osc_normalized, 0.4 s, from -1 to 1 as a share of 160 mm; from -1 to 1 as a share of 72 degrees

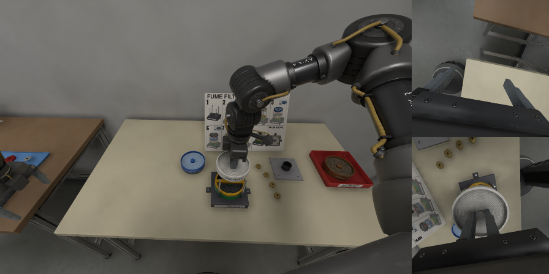R 450 -197 1055, 0 0 -100, -96 28 0, 20. L 501 470 1012, 0 0 -100, 96 -28 0, 110. Base. Camera 130 -20 1520, 70 -17 -69, -24 -97 0

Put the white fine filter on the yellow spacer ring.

[-0.006, -0.004, -0.072, 0.000, 0.000, 0.000, 0.79, 0.000, 0.000, 0.000, 0.000, 0.000, 0.000, -1.00, 0.000, 0.000, 0.000]
